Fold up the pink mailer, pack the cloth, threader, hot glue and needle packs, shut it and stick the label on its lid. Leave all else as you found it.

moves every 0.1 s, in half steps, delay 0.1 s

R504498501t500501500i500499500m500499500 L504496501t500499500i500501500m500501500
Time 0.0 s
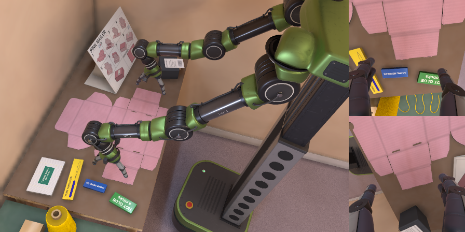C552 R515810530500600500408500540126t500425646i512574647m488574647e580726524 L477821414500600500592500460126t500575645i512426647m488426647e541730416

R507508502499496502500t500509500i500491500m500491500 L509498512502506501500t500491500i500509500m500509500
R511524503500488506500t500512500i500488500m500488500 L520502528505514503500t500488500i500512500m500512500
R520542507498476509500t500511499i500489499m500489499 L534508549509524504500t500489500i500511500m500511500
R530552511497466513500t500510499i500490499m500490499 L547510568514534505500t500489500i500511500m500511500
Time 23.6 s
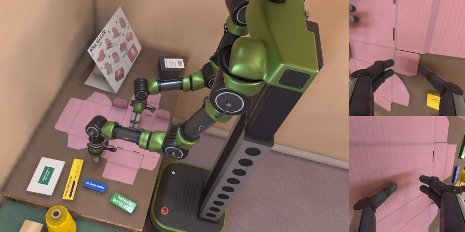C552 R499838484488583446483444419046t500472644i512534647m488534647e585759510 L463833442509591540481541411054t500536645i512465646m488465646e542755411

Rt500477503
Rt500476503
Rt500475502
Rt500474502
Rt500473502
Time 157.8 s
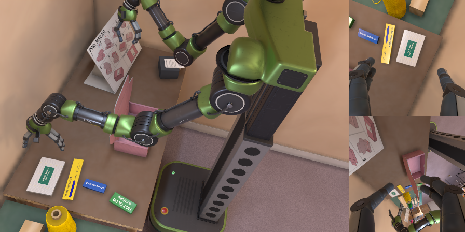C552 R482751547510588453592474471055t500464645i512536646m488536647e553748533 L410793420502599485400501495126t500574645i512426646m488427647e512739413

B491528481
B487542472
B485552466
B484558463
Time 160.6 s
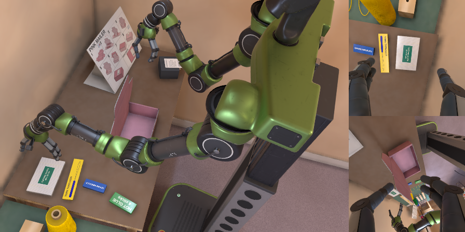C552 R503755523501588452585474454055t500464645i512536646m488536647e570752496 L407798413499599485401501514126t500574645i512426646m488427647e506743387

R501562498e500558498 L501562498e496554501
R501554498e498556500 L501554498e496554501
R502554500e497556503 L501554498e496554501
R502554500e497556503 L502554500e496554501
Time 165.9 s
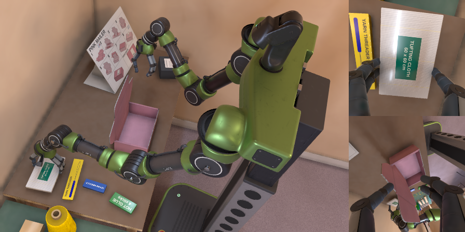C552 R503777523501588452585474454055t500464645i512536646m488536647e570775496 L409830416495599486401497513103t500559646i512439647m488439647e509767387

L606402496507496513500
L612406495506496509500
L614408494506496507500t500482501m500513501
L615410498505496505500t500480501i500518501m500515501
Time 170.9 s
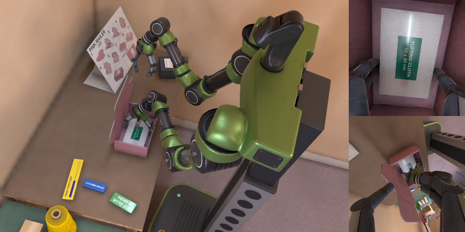C552 R503777524501588452585474454055t500464645i512536646m488536647e570775496 L503841482499599484402502519117t500567646i512433646m488433646e547775406

Lt500501500m500499500
Lt500499500
hold
L501498498
L501496498
L501494498m500500501
L501484498m500500501
L501472498m500501500
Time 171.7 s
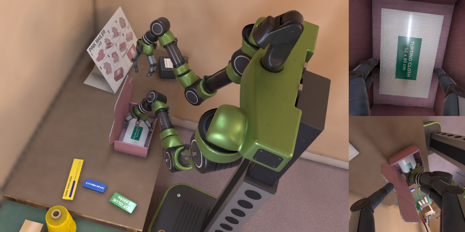C552 R503777524501588452585474454055t500464645i512536646m488536647e570775496 L503841482498599484402501519119t500568646i512433646m488432647e547775406

L500454498
L500436498
L500420498
L501410498
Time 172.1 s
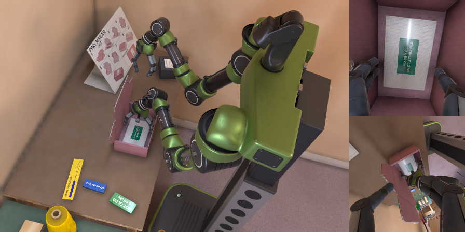C552 R503777523501588452585474454055t500464645i512536646m488536647e570775496 L503835482498599484402501519118t500568646i512433646m488433647e547776405

L501404498
L501408498
L501432498
L501460498
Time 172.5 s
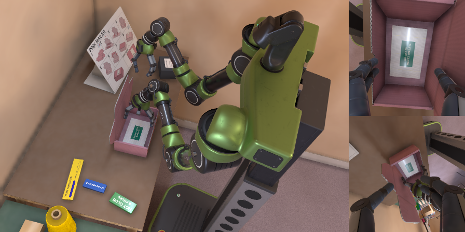C552 R503777523501588452585474454055t500464645i512536646m488536647e570775496 L503820483498599485402501519118t500568646i512433646m488433647e547775406

L501484498500500500500
hold
hold
hold
L501476471502500501500t500492500i500509500m500508500
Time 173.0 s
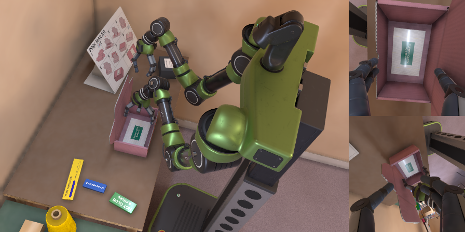C552 R503777524501588452585474454055t500464645i512536646m488536647e570775496 L503816483498599484402501519118t500568646i512433646m488433647e547775406

L500452442503500503500t500488500i500512500m500511500
L497428414505500505500t500489500i500512500m500511500
L495416398505500505500t500489500i500512500m500511500
L491410391505500505500t500489500i500512500m500511500
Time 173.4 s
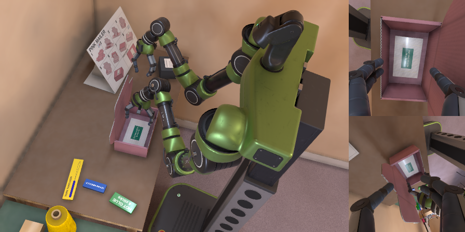C552 R503777524501588452585474454055t500464645i512536646m488536647e570775496 L503808474497599487402499519095t500556646i512445646m488445647e548778401

L485408390505500505500t500489500i500512500m500511500
L478410388505500503500t500489500i500510500m500511500
L468416388505500503500t500495500i500505500m500504500
L455428385505500503500t500495500i500504500m500505500
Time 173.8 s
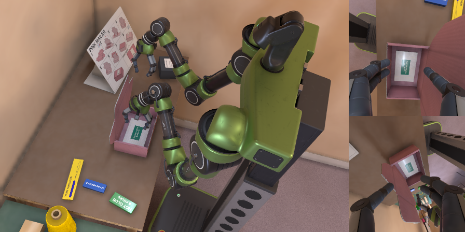C552 R503777523501588452585474454055t500464645i512536646m488536647e570775496 L500794457494599491402496519068t500543646i512459647m488458647e550781391

L441446385505502503500i500503500
L423474389505502503500t500489498i500509499m500509499
L409502399505502503500t500497500i500502500m500502500
L398530414506500500500t500502500i500499500
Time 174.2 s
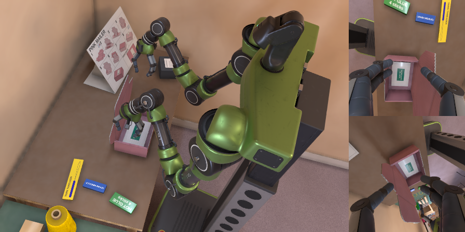C552 R503777523501588452585474454055t500464645i512536646m488536647e570775496 L492786442493600493402495519059t500538645i512463646m488462647e549783383

L393550428506500499500
L391562436506496499500
L391570443506494499500t500501500
L391574445503492497500
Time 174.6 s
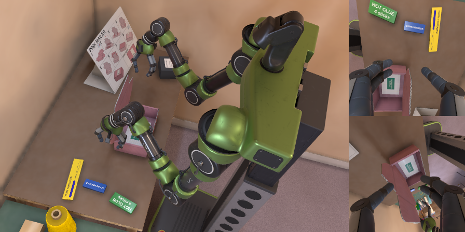C552 R503777523501588452585474454055t500464645i512536646m488536647e570775496 L476792430494600497402495519060t500539645i512463646m488462647e548784377

L392578446503492497500
L394578446503490497500
L394578446503490497500
L395578444503490495500
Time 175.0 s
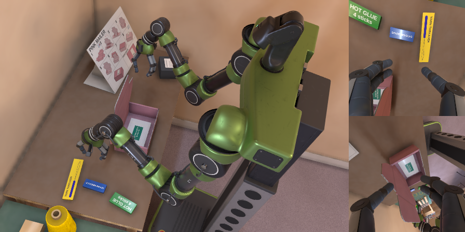C552 R503777523501588452585474454055t500464645i512536646m488536647e570775496 L458805421497600498401497515061t500540645i512462646m488462647e544783376

L400574445503490495500
L411566450501490496500
L428554458501492498500
L454534472
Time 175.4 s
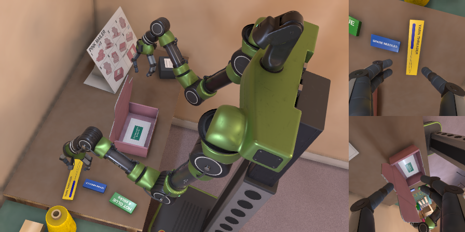C552 R503777523501588452585474454055t500464645i512536646m488536647e570775496 L441818412501600500400501509061t500540645i512462646m488462647e536782376

L478518485500498500500
hold
hold
hold
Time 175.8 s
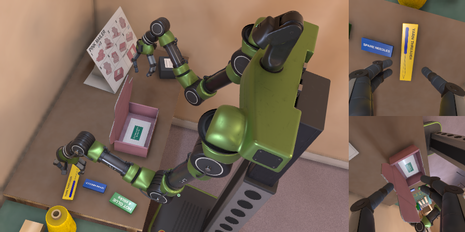C552 R503777523501588452585474454055t500464645i512536646m488536647e570775496 L436821409501600500400501507061t500540645i512462646m488462647e532780376

hold
L498524499t500502500i500497500m500497500
L493550498500498500500
L491576496
L491586496
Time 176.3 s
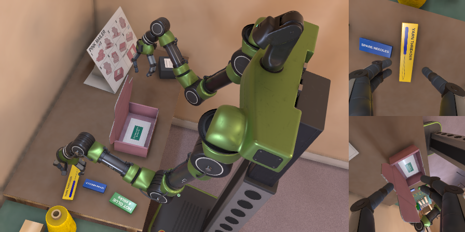C552 R503777523501588452585474454055t500464645i512536646m488536647e570775496 L436824409501600500400501507064t500541645i512460646m488460647e532780377

L495582497
L498570499
L500552498
L501538498
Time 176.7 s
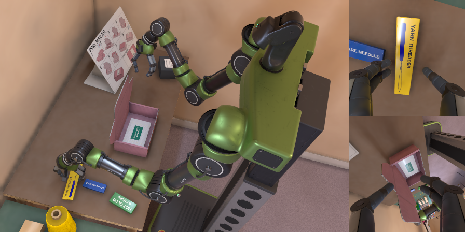C552 R503777523501588452585474454055t500464645i512536646m488536647e570775496 L434837409502600500400502506065t500541645i512460646m488460647e532780377

L502522500
hold
hold
hold
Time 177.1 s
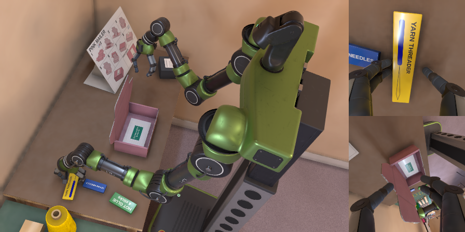C552 R503777523501588452585474454055t500464645i512536646m488536647e570775496 L434842409501600500400501506065t500541645i512460646m488459647e532780377

hold
Lt500492500i500509500m500508500
L504504499t500488500i500512500m500512500
L506506499t500488500i500512500
L508506498t500490500i500505500m500511500
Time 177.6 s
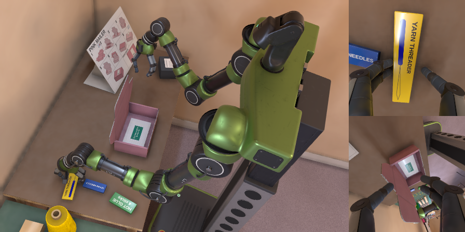C552 R503777523501588452585474454055t500464645i512536646m488536647e570775496 L434842409501600500400501506060t500539645i512463646m488461647e532780377

L510506498t500495500i500505500m500505500
Lt500501500i500500501m500505500
L510506498t500495499i500504499m500504499
Lt500483495i500511497m500511497
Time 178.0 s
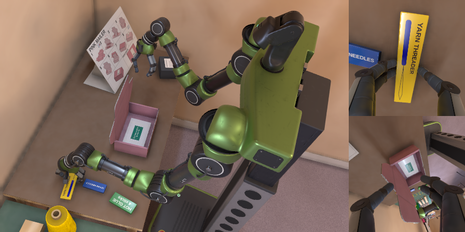C552 R503777523501588452585474454055t500464645i512536646m488536647e570775496 L435842409500600500400500506043t500531646i512472647m488471647e532780376

L507506496t500472491i500518495m500518495
Lt500471489i500520494m500519494
L505504497i500521494m500520494
Lt500474490i500520494
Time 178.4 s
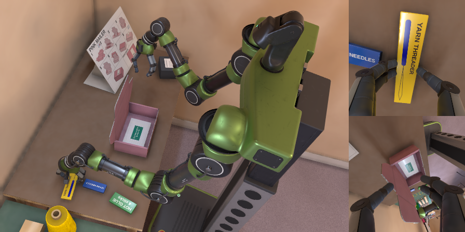C552 R503777523501588452585474454055t500464645i512536646m488536647e570775496 L435842409501600500400501506038t500528644i512473646m488472646e533781376

Lt500475491
hold
L503498497t500476492i500519495m500519495
L503490497
L503476497
L502458500t500477492
L517450502
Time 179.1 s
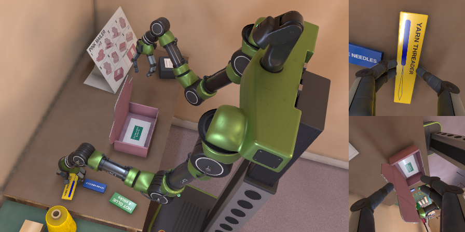C552 R503777523501588452585474454055t500464645i512536646m488536647e570775496 L435841409501600500400501506038t500527644i512473646m488472646e533781376

L545452505498498499500t500478493m500518495
L581460509i500519494
L610466510497498497500
L629470511497500497500
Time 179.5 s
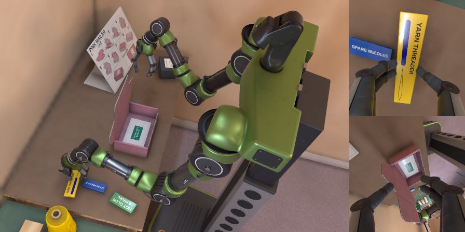C552 R503777523501588452585474454055t500464645i512536646m488536647e570775496 L439834409501600499400501506038t500527644i512473646m488472646e537782375

L635472514497500495500
L637470520499502494500
L632464527499504496500
L628458540501506496500
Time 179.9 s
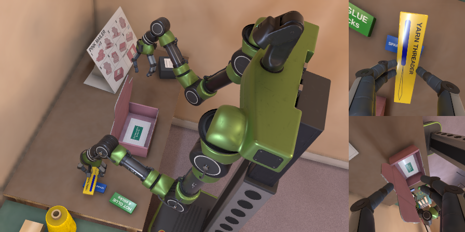C552 R503777523501588452585474454055t500464645i512536646m488536647e570775496 L461829412503600497400503506038t500527644i512473646m488472646e552785370

L620452553501508498500
L611448567504510499500t500479493
L600446580506510499500
L588448596506510500500
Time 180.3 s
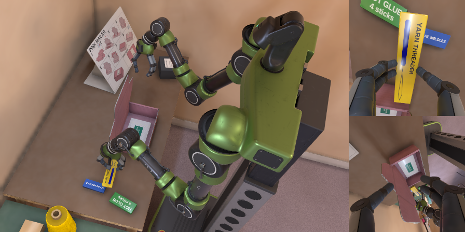C552 R503777523501588452585474454055t500464645i512536646m488536647e570775496 L480822419503600498401504509038t500527644i512473646m488472646e561785365

L576452607506510499500
L562458618506510499500
L550464628504508499500
L541472632502506500500
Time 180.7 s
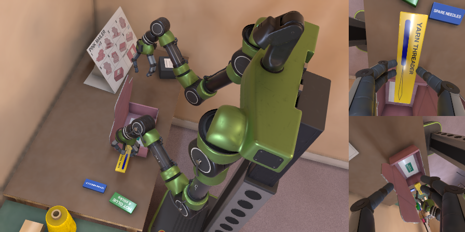C552 R503777523501588452585474454055t500464645i512536646m488536647e570775496 L493814435503600501401503515038t500527644i512473646m488472646e559785367

L534478636502504501500
L530490637500504502500
L528500637
L525516626499502502500
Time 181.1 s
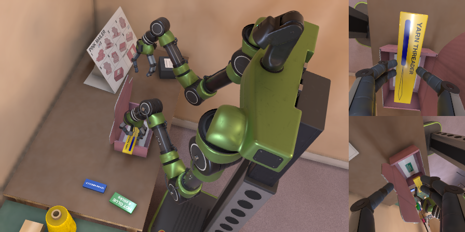C552 R503777523501588452585474454055t500464645i512536646m488536647e570775496 L499811457502600501402502518038t500527644i512473646m488472646e552784381

L520528606
L514546575
L508560541
L504570517
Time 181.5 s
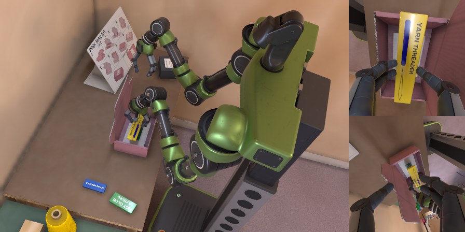C552 R503777524501588452585474454055t500464645i512536646m488536647e570775496 L502814474501600500402501519038t500527644i512473646m488472646e549780394

L503574503
L501574498
L501572496
L501564496
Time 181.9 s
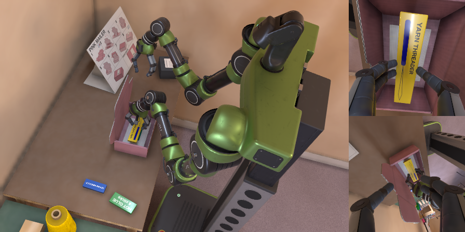C552 R503777523501588452585474454055t500464645i512536646m488536647e570775496 L503825478501600500402501519038t500527644i512473646m488472646e549780394

L501552496
L501540498
L501528498
L501518498
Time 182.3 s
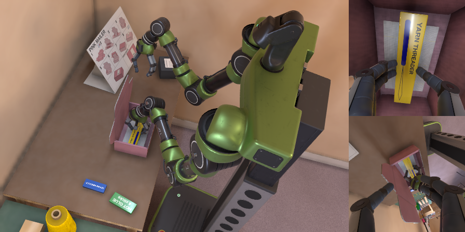C552 R503777524501588452585474454055t500464645i512536646m488536647e570775496 L503836478501600500402501519038t500527644i512473646m488472646e549780393

L501510498
hold
hold
hold
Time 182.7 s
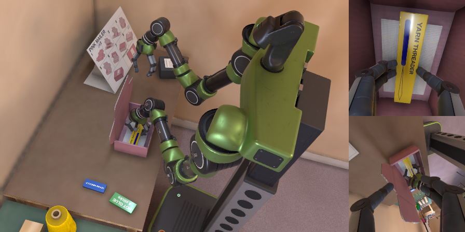C552 R503777523501588452585474454055t500464645i512536646m488536647e570775496 L503838478501600500402501519038t500527644i512473646m488472646e549780393

L500498498
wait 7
Lt500485496i500514496m500513497
L501500498t500496499i500504499m500504499
L501502498t500501500i500499500m500499500
Lt500502500i500498500m500498500
Lt500503500i500497500m500497500
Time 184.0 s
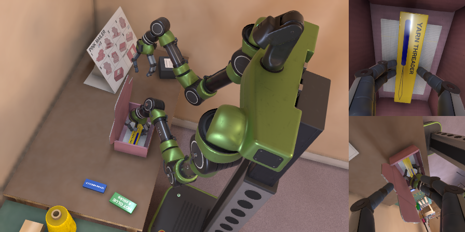C552 R503777523501588452585474454055t500464645i512536646m488536647e570775496 L502837478501600500402501519042t500530644i512471646m488471646e549780393

Lt500504500i500495500m500496500
Lt500507500i500492500m500493500
L501502498t500508501i500491500m500492500
Lt500508501m500493500
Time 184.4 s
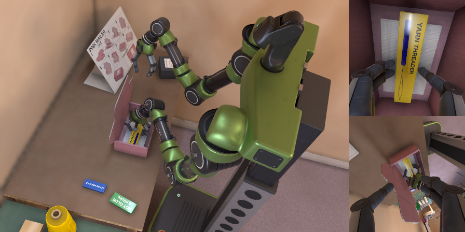C552 R503777523501588452585474454055t500464645i512536646m488536647e570775496 L502838478501600500402501519051t500534644i512466646m488466646e549780393

Lt500507502i500495501m500495501
Lt500506501i500500501m500500501
Lt500505501i500502500m500502500
Lt500499500i500502500m500502500
L500502498t500491499i500506499m500506499
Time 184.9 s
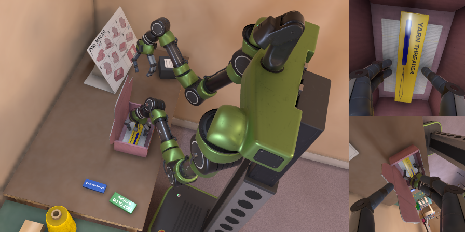C552 R503777523501588452585474454055t500464645i512536646m488536647e570775496 L503837478501600500402501519061t500540646i512462647m488462647e550780393

L501496498t500484497i500510498m500510498
L501484496t500484497i500511498m500511498
L501464498t500506501i500497501m500497501
L501436498t500511502m500494501
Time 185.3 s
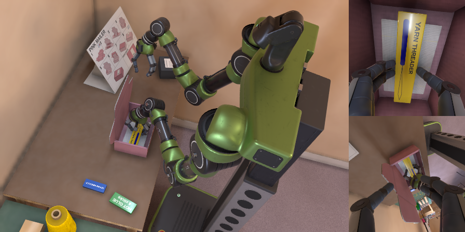C552 R503777524501588452585474454055t500464645i512536646m488536647e570775496 L503837478501600500402501519042t500528644i512469645m488469645e550781393

L501412498t500512502i500493501m500493501
L501394498t500504500i500497500m500497500
L501394498i500499500
L501424498498500500500t500498500
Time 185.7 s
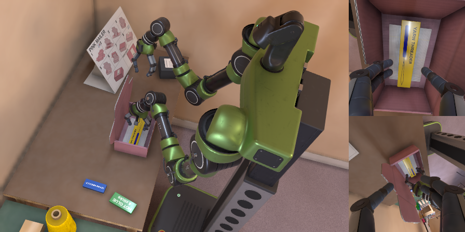C552 R503777523501588452585474454055t500464645i512536646m488536647e570775496 L503823478501600501402501519059t500539646i512463647m488463647e549780394

L501458498t500499500m500501500
hold
L500494498
hold
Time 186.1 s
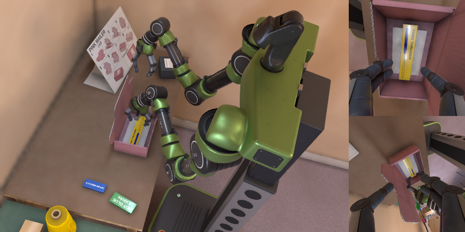C552 R503777524501588452585474454055t500464645i512536646m488536647e570775496 L503816478501600500402501519058t500538645i512463647m488463646e549780395

hold
hold
R503506497500502500500 L493500465500486500500t500505500i500495500m500495500
R503514497500504500500 L485500430498472500500t500509500i500491500m500491500
R506524499500506500500 L477500392498456499500i500492500
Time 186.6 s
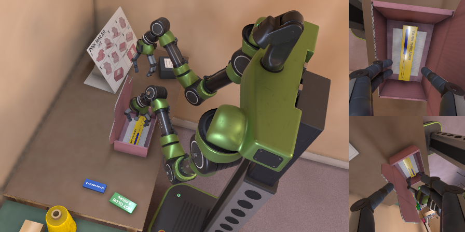C552 R503778524501588452584474453055t500464645i512536646m488536647e570775496 L502816476501600500401501516062t500540645i512461647m488461647e549780395

R505528497500506500500 L474500372498448499500
R508534498502508500500 L472502361497444497500
R508538498502508500500 L469506359495442497500
R508540500502510500500 L463512361495444495500
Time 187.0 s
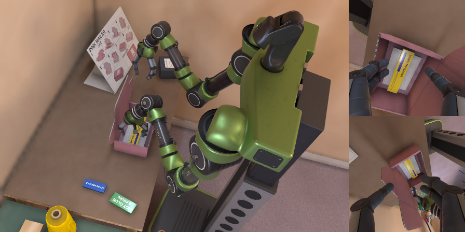C552 R504782523499588452583474450055t500464645i512536646m488536647e572776494 L498816456502600499401502488075t500546645i512455647m488455647e550783385

R508542500500510500500 L458518364495446495500
R508542500500510500500 L452524366495452495500
R508544500500510500500 L447528369497456495500
R510544500500510500500 L442532372497462497500
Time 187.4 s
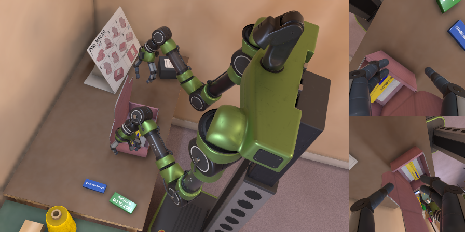C552 R505789524497588452580474446055t500464645i512536646m488536647e576778491 L491819435506600498409505460075t500547645i512455647m488455647e553784376

R510542500500508500500 L438532373498466500500
R510540498500508502500 L438532373499470502500
R508538498502508501500 L438532373500472506500
R508536498502508500500 L440532373500474506500
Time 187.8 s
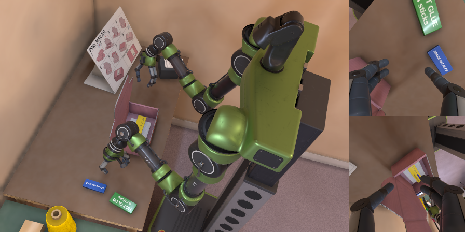C552 R506795524495588452577473443055t500464645i512536646m488536647e580780488 L482824417507600499417505445075t500547645i512455647m488455646e555785370

R508532498502508500500 L442532372500474508500
R506528499500506500500 L443530372500474508500
R506526499500506500500 L446530375500474508500
R506522499500506500500 L452526390500476506500
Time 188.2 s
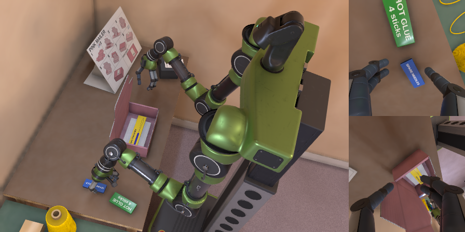C552 R507801524492588453575474439055t500464645i512536646m488536647e583781486 L471829395504600501427503432075t500547645i512455647m488455646e558785367

R506520500 L463522410500480506500
L475512442
L488506468
hold
